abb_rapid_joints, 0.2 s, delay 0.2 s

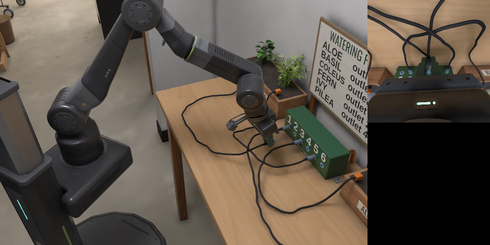R joints 60 47 73 12 42 -33, 343 -563 84, 28 -20 -94, 57 82 0, 12. Torso joints 459. Base. Camera -540 -871 905, 63 46 -62, 54 -84 -7
MoveAbsJ [60.4,46.8,73.2,12.2,42.3,-33.1], vmax, fine, tool0;
g_MoveTo 12.4;
Set_torso [459.0];
Set_base [0.0,0.0,0.0];

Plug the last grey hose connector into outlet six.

MoveAbsJ [66.6,55.2,57.5,11.8,50.2,-33.9], vmax, fine, tool0;
g_MoveTo 7.3;
